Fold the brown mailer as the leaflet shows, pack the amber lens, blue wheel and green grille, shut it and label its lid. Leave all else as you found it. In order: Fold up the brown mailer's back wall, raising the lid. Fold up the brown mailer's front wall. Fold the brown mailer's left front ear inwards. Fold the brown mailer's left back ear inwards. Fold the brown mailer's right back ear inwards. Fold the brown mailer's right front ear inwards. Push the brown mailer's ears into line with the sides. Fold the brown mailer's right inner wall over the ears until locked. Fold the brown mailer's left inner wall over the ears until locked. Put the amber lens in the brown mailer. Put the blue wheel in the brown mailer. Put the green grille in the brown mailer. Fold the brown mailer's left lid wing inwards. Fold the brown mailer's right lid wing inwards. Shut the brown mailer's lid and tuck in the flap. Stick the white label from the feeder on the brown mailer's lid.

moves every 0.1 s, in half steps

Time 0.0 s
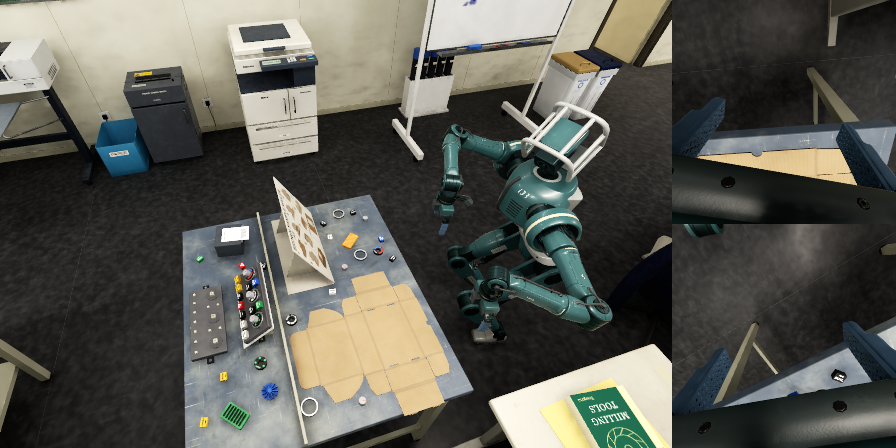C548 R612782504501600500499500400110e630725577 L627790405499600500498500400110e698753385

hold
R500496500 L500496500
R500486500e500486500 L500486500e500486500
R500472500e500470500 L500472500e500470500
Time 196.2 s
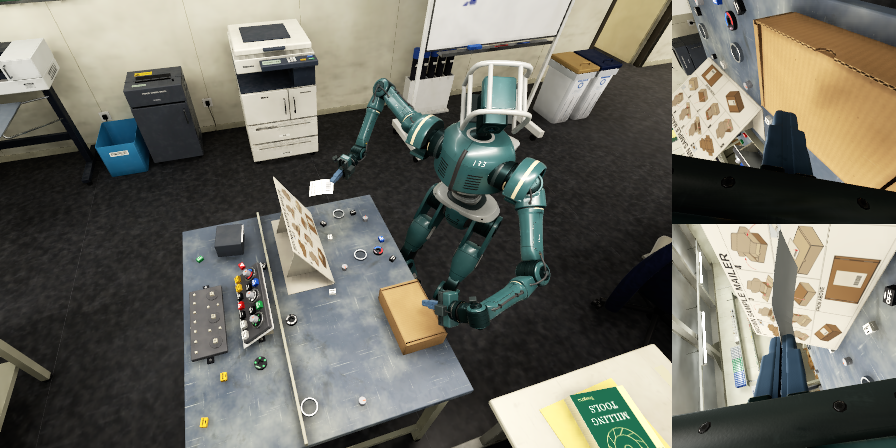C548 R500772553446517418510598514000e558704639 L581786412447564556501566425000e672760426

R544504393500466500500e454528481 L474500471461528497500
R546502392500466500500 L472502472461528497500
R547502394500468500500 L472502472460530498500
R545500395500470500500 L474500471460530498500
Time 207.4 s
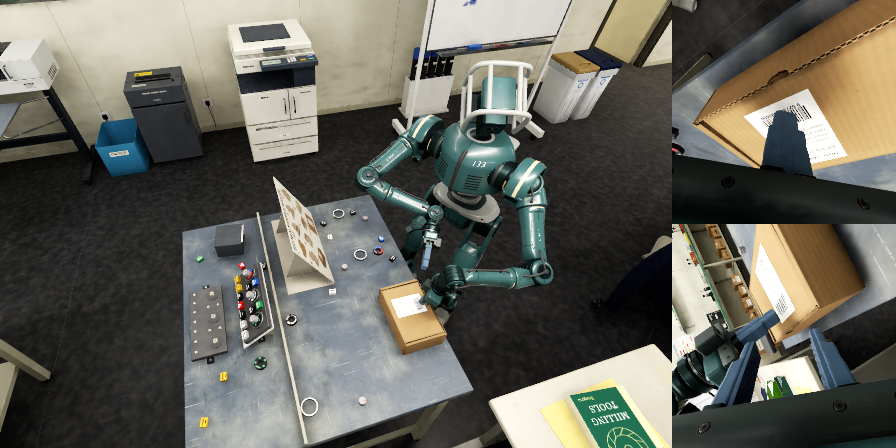C548 R589787450478547415512588545050e533738523 L583795419473595514454500411000e671755423

L505408497500500500540e496460481
L509400495500500500540
L510406494500500500533
L510424494
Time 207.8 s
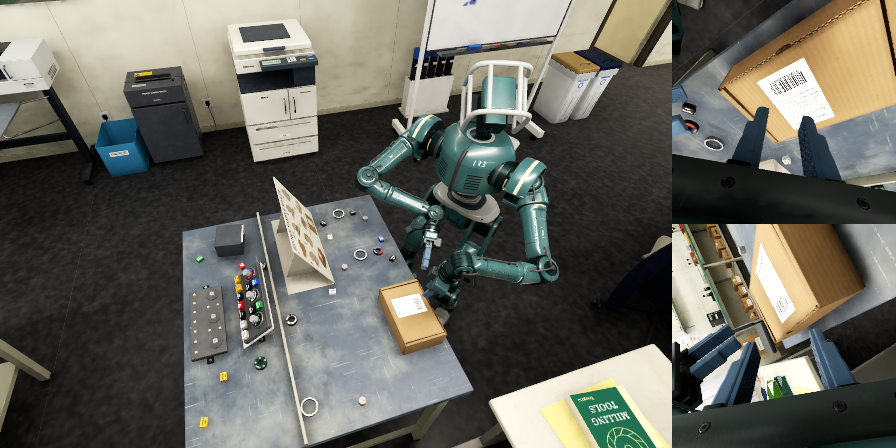C548 R589787450478547415512588545050e533738523 L584775419472595514454499411035e670746420

L507446496
L503472498
hold
hold
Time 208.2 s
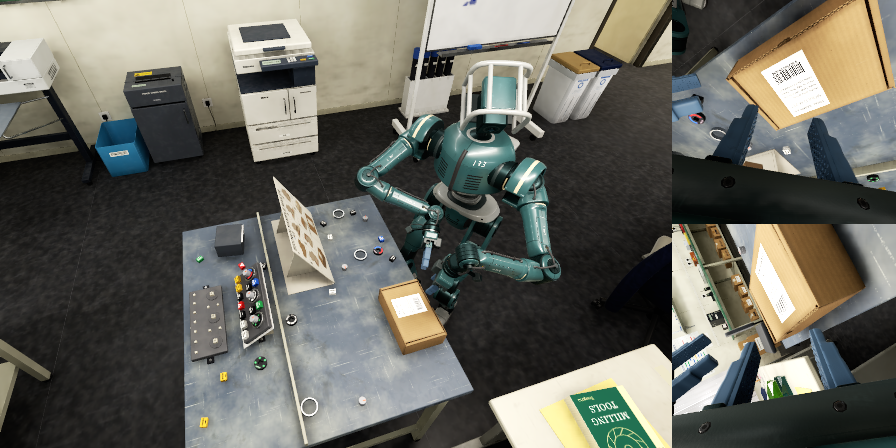C548 R589787450478547415512588545050e534738523 L585768418472595514454500411050e670743419

hold
hold
hold
hold
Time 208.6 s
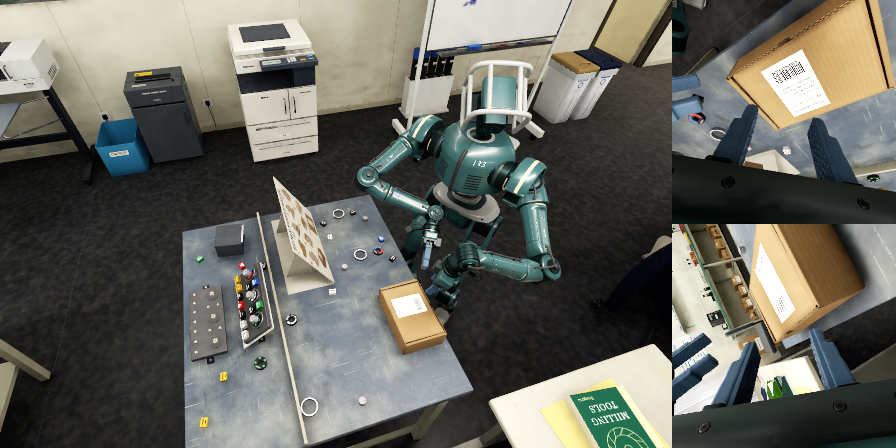C548 R589787450478547415512588545050e534738523 L585768418472595514454500411050e670744419

hold
hold
hold
hold
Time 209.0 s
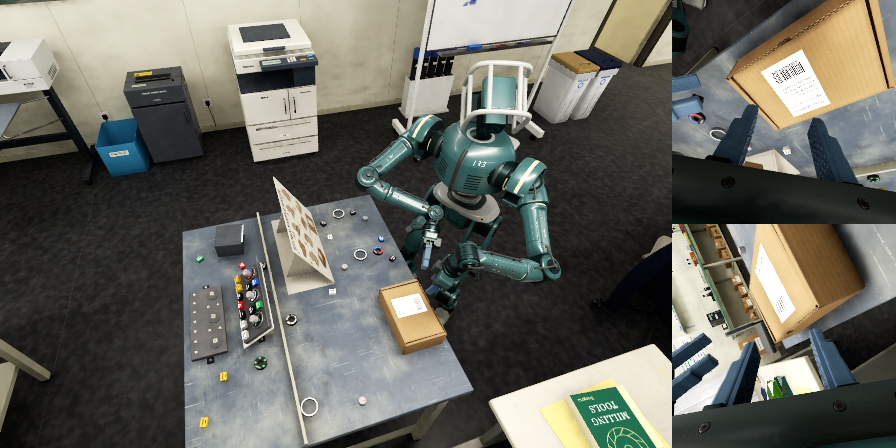C548 R589787450478547415512588545050e534738523 L585768418472595514454500411050e670744419

done
